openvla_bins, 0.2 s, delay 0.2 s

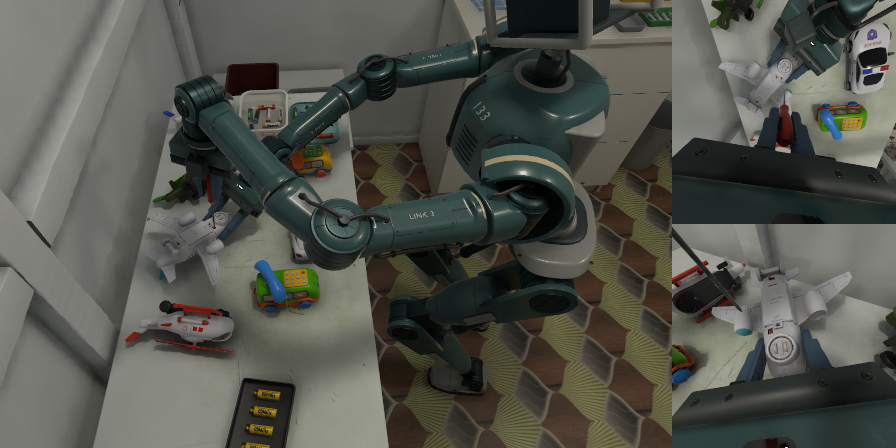R -265 7 1034, -62 78 6, -71 -60 36, 46. L -239 -62 883, -14 63 77, 96 29 -6, 17. Base. Camera 1614, 0 -62 -79

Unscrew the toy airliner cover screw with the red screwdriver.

128 128 128 128 128 128 85 127 129 134 128 128 128 19 128 128 128
